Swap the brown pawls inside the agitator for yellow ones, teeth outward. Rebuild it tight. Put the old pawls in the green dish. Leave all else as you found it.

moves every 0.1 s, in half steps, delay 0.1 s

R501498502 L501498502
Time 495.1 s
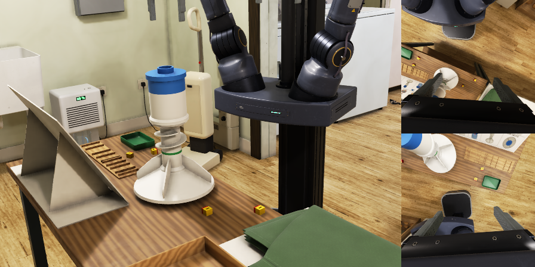C519 R470541633500600500420500559110e495491706 L551528587500600500581500441110e620491618

B501502499
B504509496
B508517491
B512526486
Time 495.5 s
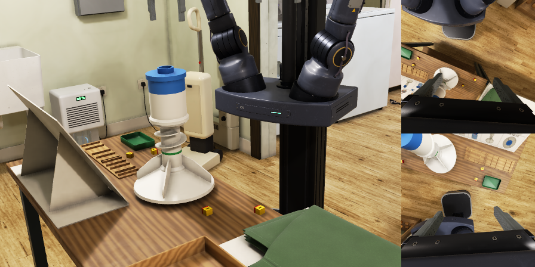C519 R471541631500600500420500560110e497491704 L551528585500600500580500440110e621491614

B517534482
B520541479
R503500498 B523547476
L503500501 B526553472
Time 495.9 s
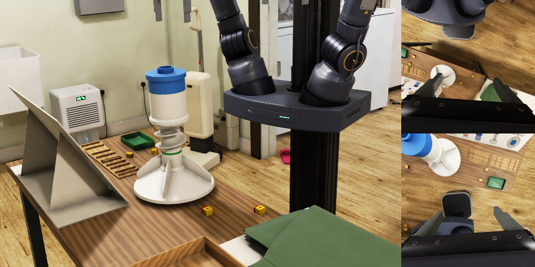C519 R477541620500600500424500565110e507491692 L554528569500600500576500435110e625491594

B529558469
B530561468
B530561469
B532563467
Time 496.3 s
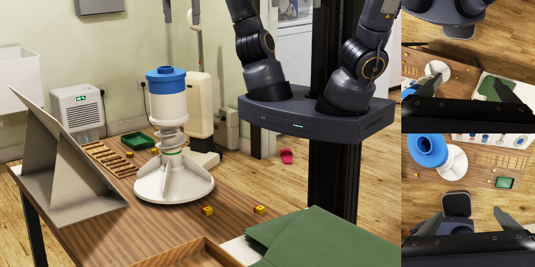C519 R484541603500600500431500572110e521491672 L557528545500600500569500428110e630491564

B531561468
B529559469
B528558469
B526554472
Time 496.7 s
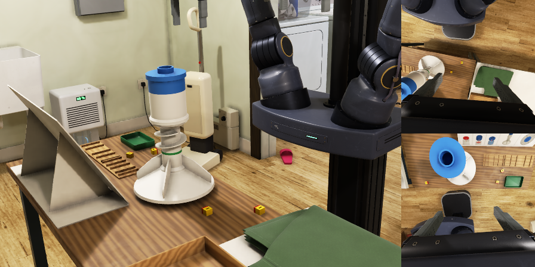C519 R490541586500600500438500578110e533491651 L557528521500600500562500422110e631491533

B523548476
B520540479
B517534482
B513526486
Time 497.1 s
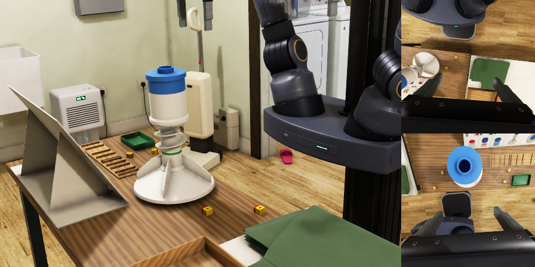C519 R493541573500600500443500582110e541491635 L555528504500600500557500418110e630491511

B509518490
B504509495
hold
hold
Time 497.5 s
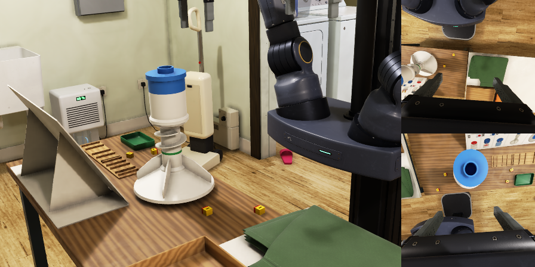C519 R494541570500600500445500583110e542491631 L555528500500600500555500417110e630491505

hold
hold
hold
hold
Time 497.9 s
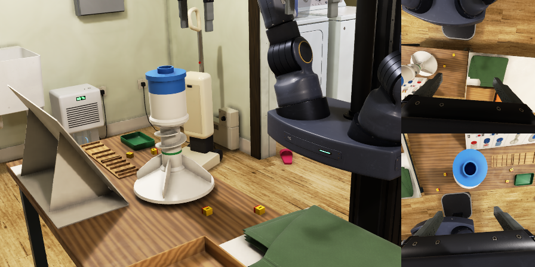C519 R494541570500600500445500583110e542491631 L555528500500600500556500417110e630491505

R500502504500498500460 L500502504503498501500
R492518521499490503460 L487520513515488498500
R480538540496480505460 L469542521528478497500
R467558562494468506500 L451560532540468497500
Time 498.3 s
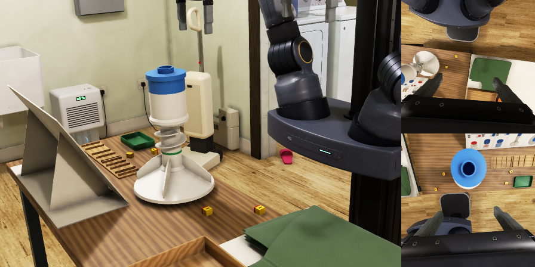C519 R492546574499600499438500579110e544491633 L551533502501599511562508422110e627491505

R459572579492458507500 L441568538549462496500
R454580586491454508460 L437572538552460494500
R456580585491454508460 L437570538553460496500
R456580585491454508460 L437570538553458496500
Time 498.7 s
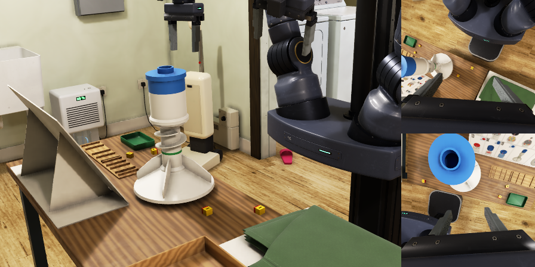C519 R482563592495600492416501555066e550492638 L538548510497588547582529451110e615491501

R458578582490454506460 L437568536553458496500
R459580572491454505460 L435568535553458496500
R460582557491454505473 L434566533553458496500
R460584534489454505500 L434566533553458496500
